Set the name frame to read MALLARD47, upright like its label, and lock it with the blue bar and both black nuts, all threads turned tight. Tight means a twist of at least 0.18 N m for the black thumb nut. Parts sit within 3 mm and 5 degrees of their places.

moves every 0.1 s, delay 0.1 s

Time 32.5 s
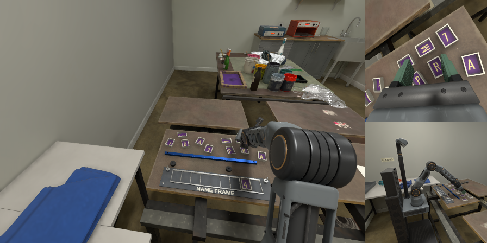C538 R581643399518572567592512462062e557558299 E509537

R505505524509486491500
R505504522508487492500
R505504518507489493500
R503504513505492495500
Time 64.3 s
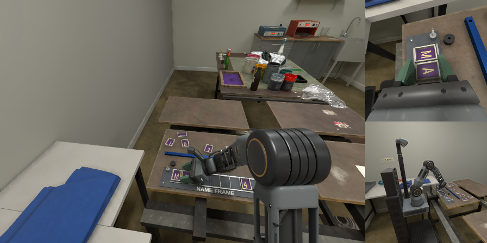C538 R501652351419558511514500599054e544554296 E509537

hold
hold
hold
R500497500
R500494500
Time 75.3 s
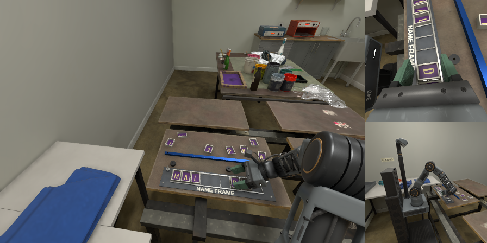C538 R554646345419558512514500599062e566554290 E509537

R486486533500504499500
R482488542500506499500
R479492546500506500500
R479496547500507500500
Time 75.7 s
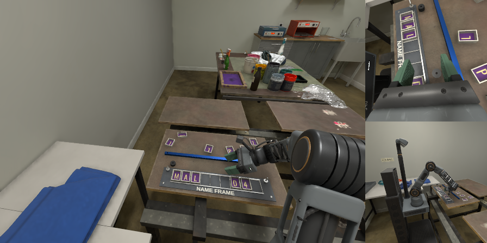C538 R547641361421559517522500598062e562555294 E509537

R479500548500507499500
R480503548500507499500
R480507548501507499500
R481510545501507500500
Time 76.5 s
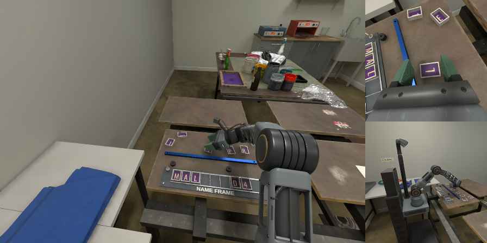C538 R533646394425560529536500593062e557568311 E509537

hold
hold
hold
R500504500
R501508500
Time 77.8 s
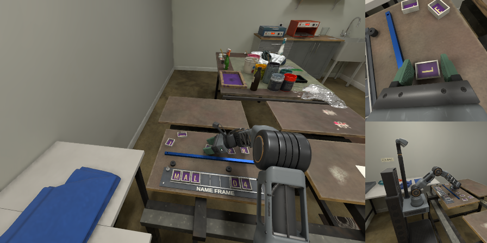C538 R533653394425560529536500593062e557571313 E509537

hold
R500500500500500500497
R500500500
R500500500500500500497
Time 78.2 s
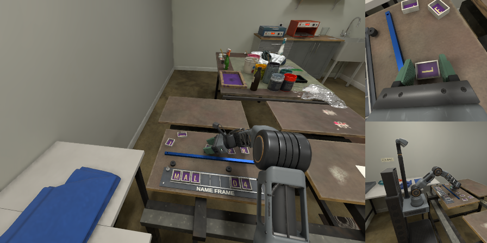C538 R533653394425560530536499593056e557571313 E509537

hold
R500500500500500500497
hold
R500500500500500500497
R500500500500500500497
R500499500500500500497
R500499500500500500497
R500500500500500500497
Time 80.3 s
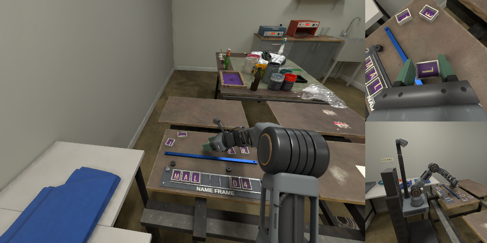C538 R532645390438564545564508577053e553560303 E509537

R499498492495518499500
R500498492495518499497
R500499492495518499497
R500499492495518499500
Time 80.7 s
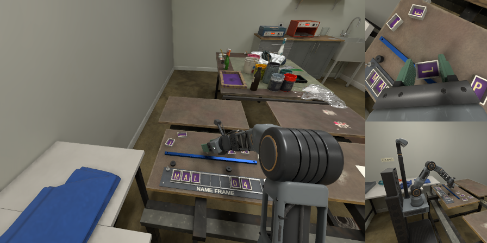C538 R532645387452569555582512556053e550555296 E509537

R499499491496518499500
R499499491496518500500
R499499491496518500497
R500499491497518500500
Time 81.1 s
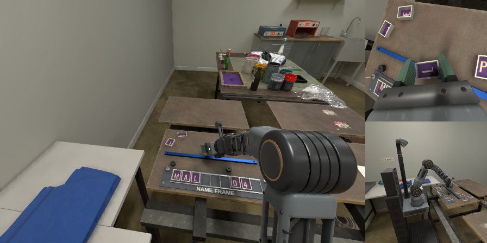C538 R532644383469572561594514531053e546551290 E509537

R500499490497518499500
R500500490497518499500
R499500490497519500497
R499500489498519500500
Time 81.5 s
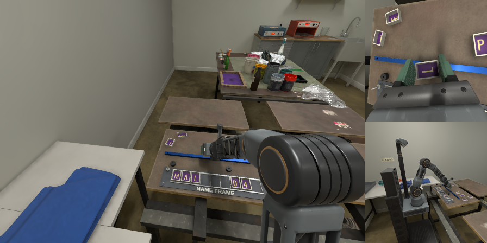C538 R532644379487575565599515503053e543549285 E509537

R499500489498518499500
R500501489498518499500
R500501489498519500497
R499500489498519500500
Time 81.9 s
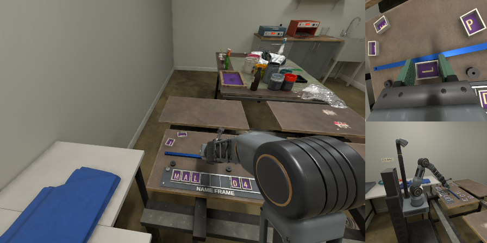C538 R532644374506577564596514475053e540547282 E509537

R499501489498518499500
R500501489498518498500
R500501489498518498500
R499501489499518499497
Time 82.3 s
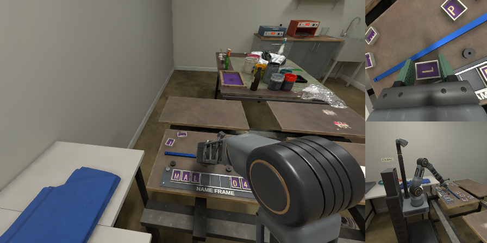C538 R531644369524578557586511450053e537547281 E509537

R499502489499519498500
R500502488499519498500
R500501488500518497497
R500501489500518497500
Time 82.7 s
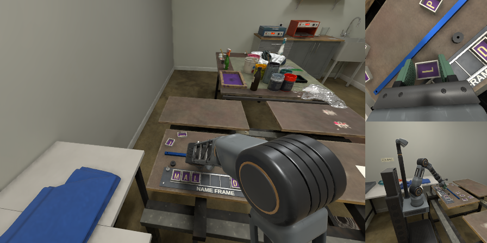C538 R531645364541578548569508428053e534548282 E509537

R499502489499519497500
R499502488499519496500
R499501488500518496500
R499502489500518496500
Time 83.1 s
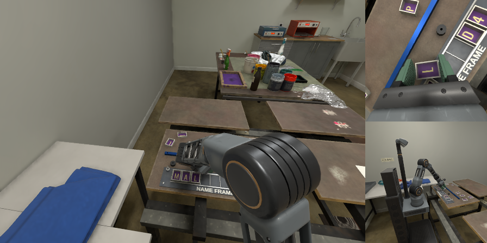C538 R531645359557575534546505411053e530551286 E509537

R499502489500518495500
R499502489500518494500
R499502488499518494500
R500502488499517494500
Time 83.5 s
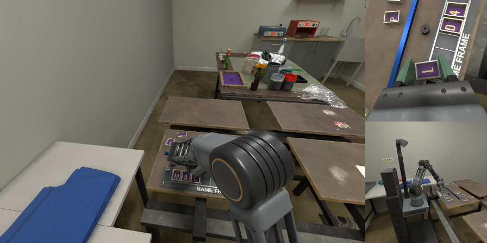C538 R530646354569570516521502402053e525554290 E509537

R499502488499517494500
R498502489500517494500
R498502490499517493500
R499502491499514494500
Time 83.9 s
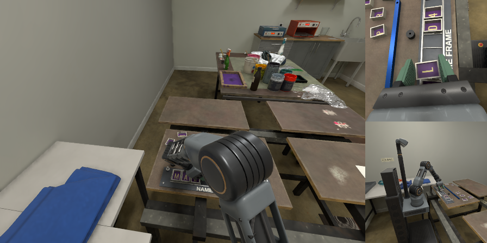C538 R530647349578563497495500400053e522559296 E509537

R500502493499510496497
hold
R500500499500501499500
hold
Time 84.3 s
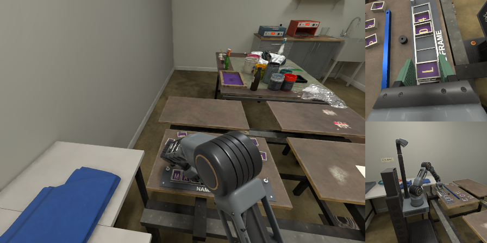C538 R530648347579560489486500401053e521561298 E509537

R500500500500500500500
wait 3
R500501501
R499503501
R499506501
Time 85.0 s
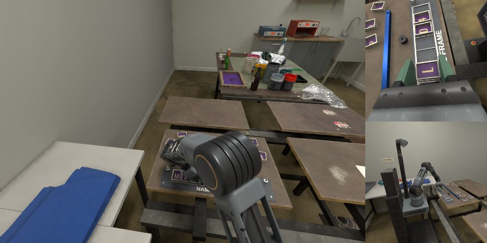C538 R530648348579560489486500401053e520561298 E509537

R500507500
R500506500
R500505500
R500505500
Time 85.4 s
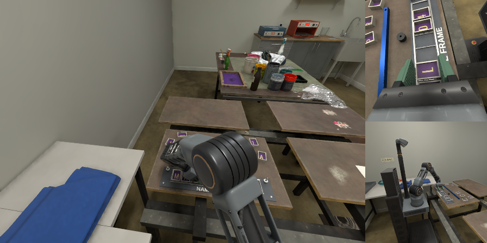C538 R529651348579560489486500401053e520563299 E509537

R500504500
hold
R500501500
hold
hold
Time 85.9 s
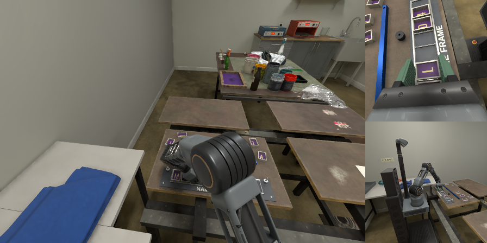C538 R529652348579560489486500401053e519563300 E509537

hold
R500500500500500500510
R500500500500500500509
hold
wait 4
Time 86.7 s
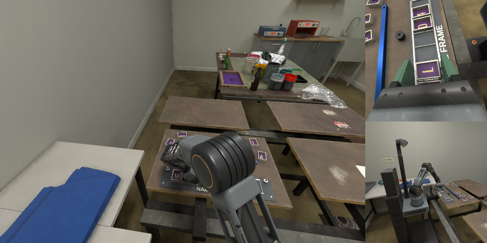C538 R529652348579560489486500401062e519563300 E509537

hold
R500497500
R500494500
R501490500
R502488501
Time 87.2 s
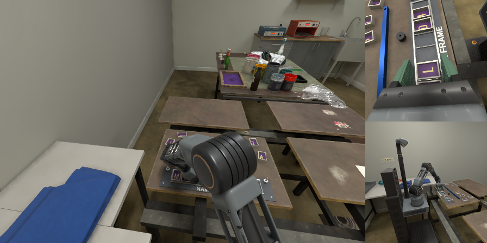C538 R529650348579560489486500401062e520562299 E509537

R508486506
R516485512
R526486520500499500500
R534488527
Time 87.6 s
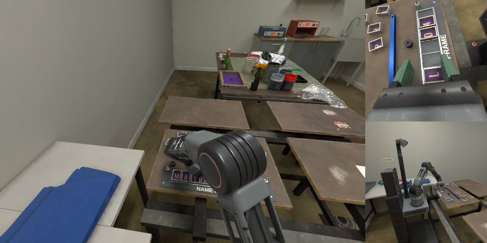C538 R536644353579560489487500401062e524560298 E509537

R537491530500499499500
R538493530
R538495529500499499500
R538496529
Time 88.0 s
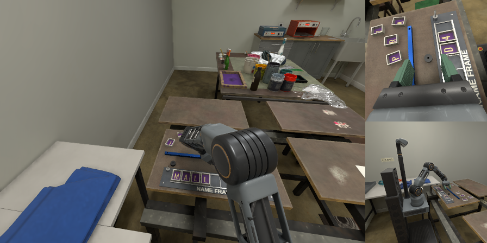C538 R552640365580559490488500401062e531562304 E509537

R538498530500499499500
R538499530500498499500
R538500530
R538501530
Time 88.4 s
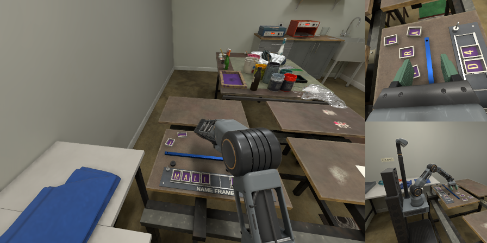C538 R569640378581559491489499401062e538567310 E509537

R538503531500499499500
R538505531
R538507530501498499500
R538508530
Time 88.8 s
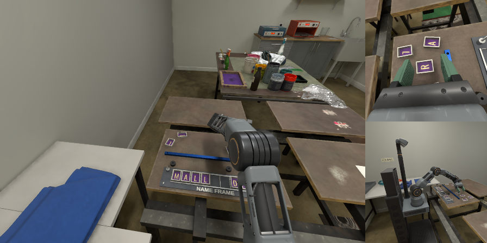C538 R586641391581558492490500400062e545577318 E509537

R537509530
R536510529500499499500
R529509523
R521507516
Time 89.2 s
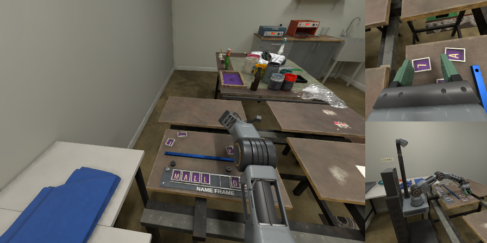C538 R600645402582557492491500400062e552591326 E509537

R510504509
hold
hold
R500500500500499500500
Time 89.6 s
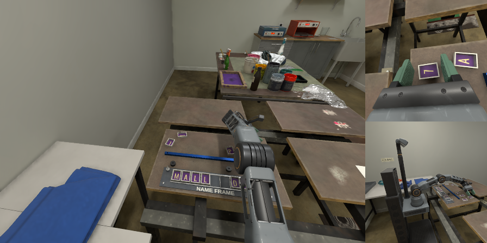C538 R603646405582557493491500400062e553595327 E509537

hold
hold
hold
R501504500
R501508501500499500500
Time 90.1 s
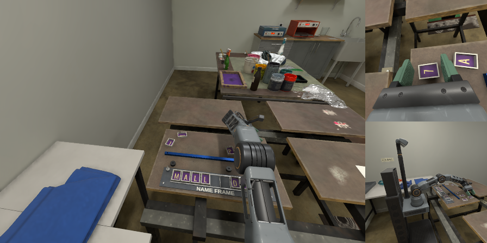C538 R603647405582557493492500400062e553595327 E509537

R501512501
R501513500
R501512500
R500509500
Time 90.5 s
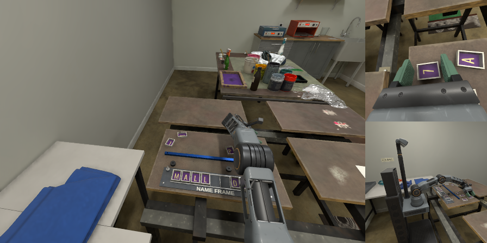C538 R604652405582557494493500400062e554598328 E509537

hold
hold
R500500500500500500497
R500500500500500500497
R500500500500500500497
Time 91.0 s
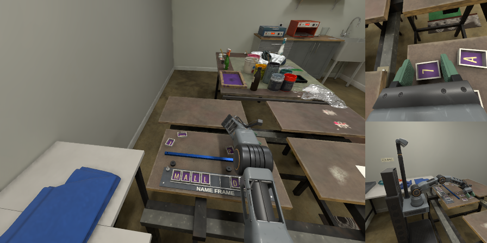C538 R604653405582557494493500400062e554598328 E509537

R500500500500500500497
R500500500500500500497
hold
R500500500500500500497
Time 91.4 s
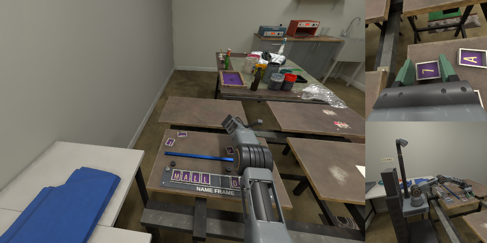C538 R604653405582557494493500400056e554598328 E509537

hold
R500500500500500500497
hold
R500500500500500500497
R500500500500500500497
R500500500500500500497
R500500500500500500497
R500500500500500500497
R500499500500500500497
R500497500500500500497
R500494499500500500497
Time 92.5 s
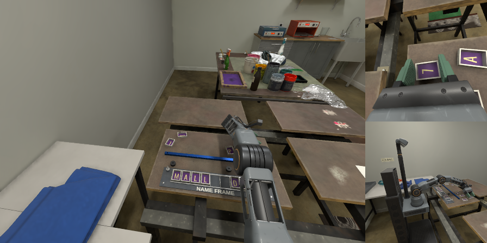C538 R604653405582557494493500400053e554598328 E509537

R500491499500500500497
R500488498500500500497
R497485490500500500497
R494483480500501500497
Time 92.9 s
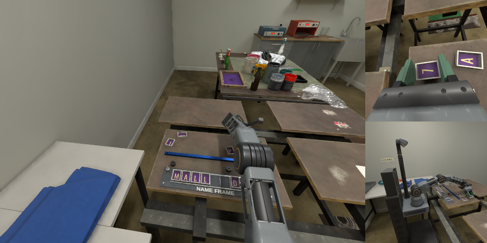C538 R604649404582557494493500400053e553593326 E509537

R489483466500501500497
R485487455500501500500
R484489449500502500500
R484493448
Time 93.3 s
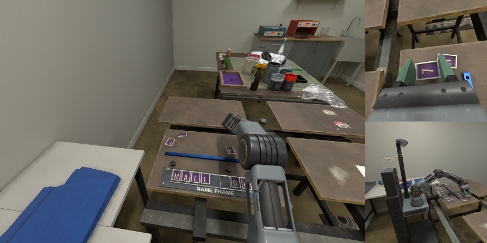C538 R598642388582557494492500400053e550572315 E509537

R484498449499503500500
R483500449
R483504449500502500500
R484506448500502500500
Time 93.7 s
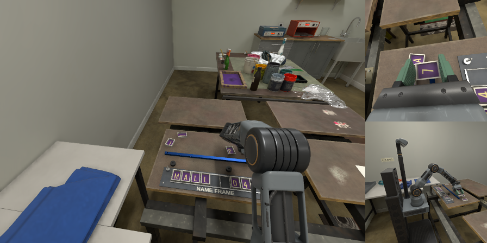C538 R591641366582557492490500401053e547559302 E509537

R484510449500503501500
R485512452
R488512461499502500500
R491510473
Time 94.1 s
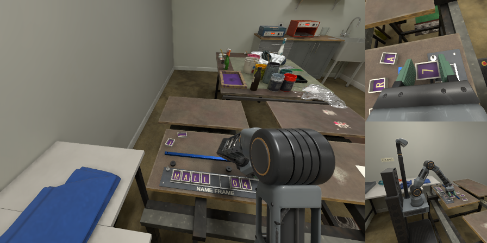C538 R585645345581557490487500401053e545553294 E509537

R495506486500501500497
R498502495500500500497
R500500500500500500497
R501500501500501500497
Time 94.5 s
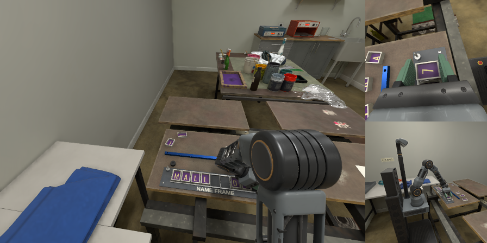C538 R583647340582557489487500401053e544553293 E509537

R501500500500501500497
R500500500500500500497
hold
hold
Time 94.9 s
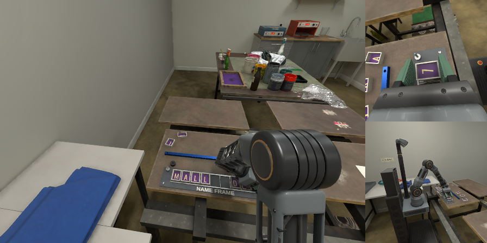C538 R583647340582557489486500401053e544553293 E509537

hold
R499502500
R499504500
R499506500
R499506500
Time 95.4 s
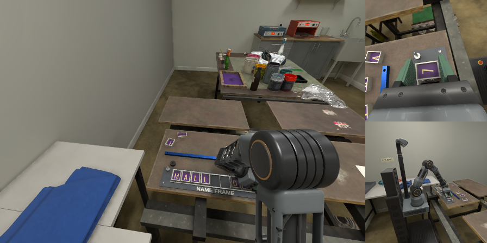C538 R583649340582557489486500401053e544553294 E509537

R499506500
R500505500
R500505500
R500504500
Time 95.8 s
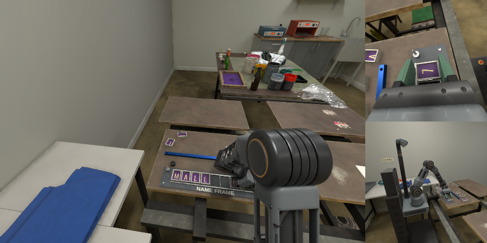C538 R582651340582557489486500401053e544554296 E509537

R500503500
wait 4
R500500500500500500510
R500500500500500500509
hold
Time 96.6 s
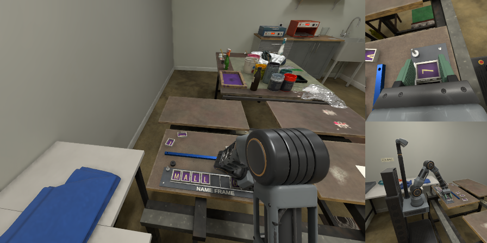C538 R582652340581557489486500401053e544555296 E509537

hold
hold
hold
hold
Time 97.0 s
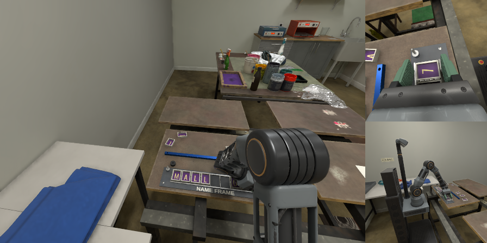C538 R582652340582557489486500401062e544555296 E509537

hold
R500497500
R500494500
R500491500
R501489501
R504486508500501501500
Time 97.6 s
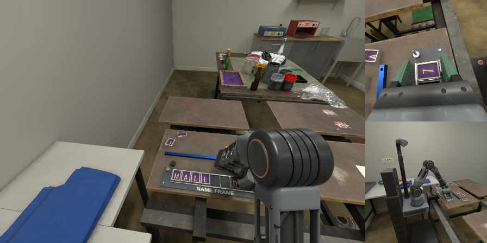C538 R582649340581557489486500401062e544553294 E509537

R509484516500502501500
R515487525500504501500
R519490533500505501500
R521493536500505501500
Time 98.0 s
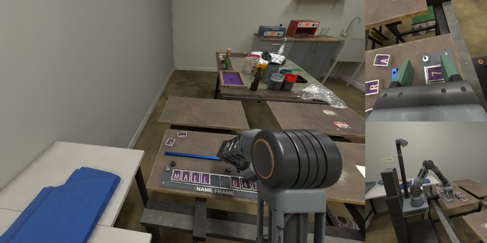C538 R587643348580558485482500402062e547555297 E509537

R521496537500505500500
R521500537500506500500
R521504538500506501500
R521506537501505501500
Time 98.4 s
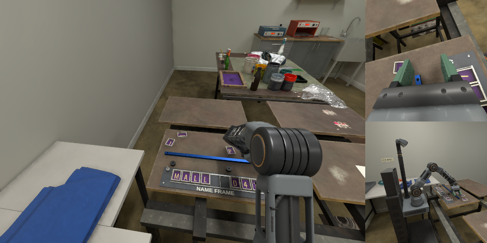C538 R596642364578559478473499404062e551565308 E509537

R520508535501504501500
R516509528501504500500
R511508520501503500500
R506505511
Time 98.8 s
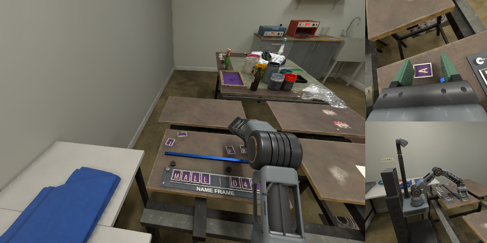C538 R604645377575560473466500406062e555577317 E509537

R502502503500500500500
R500500500
hold
hold
R500504500
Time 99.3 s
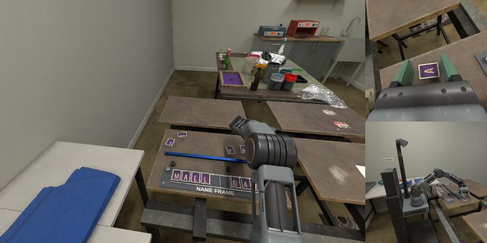C538 R605646379575560473466500406062e556578318 E509537

R500508500
R500511499
R500513499
R500512500
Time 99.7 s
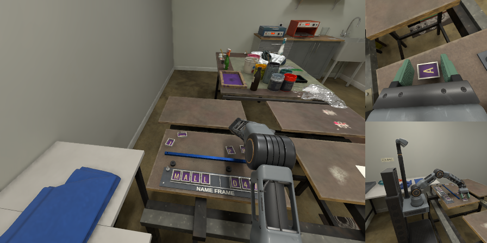C538 R605650379575560473466500406062e556580319 E509537

R500508501
R500504500
hold
hold
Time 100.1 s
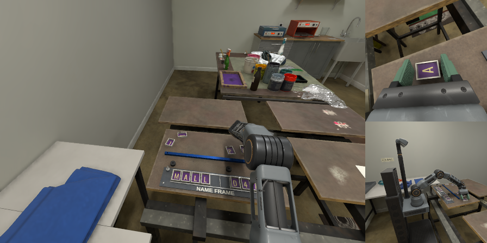C538 R605653379575560473466500406062e556581320 E509537

R500500500500500500497
R500500500500500500497
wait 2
R500500500500500500497
R500500500500500500497
R500500500500500500497
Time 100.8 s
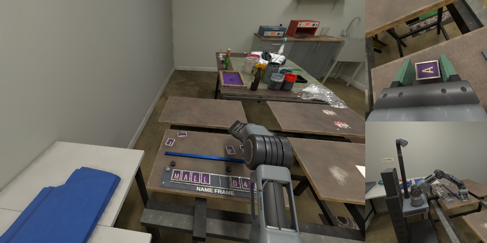C538 R605653379575560473466500406057e556581320 E509537

R500500500500500500497
R500499500500500500497
R500499500500500500497
R500500500
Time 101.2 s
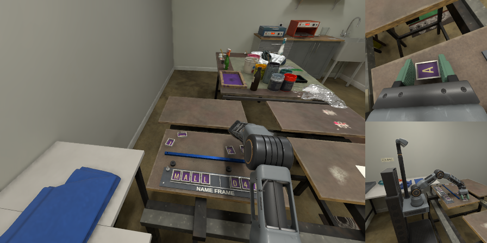C538 R605653379575560473466500406053e556581320 E509537

R500500500500500500497
R500500500500500500497
R500500500500500500497
R500500500500500500497
R500500500500500500497
R500500500500500500497
R500500500500500500497
R500500500500500500497
R500499500500500500497
R500497500500500500497
R500494500500500500497
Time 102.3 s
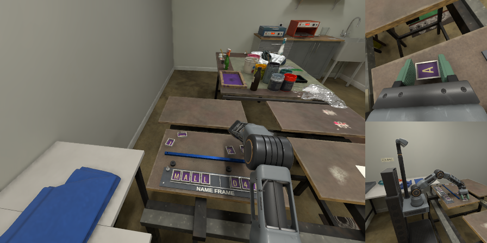C538 R605652379575560473466500406053e556581320 E509537

R500491500500500500497
R499488499500500500497
R492485495500499500497
R482484491500498500497
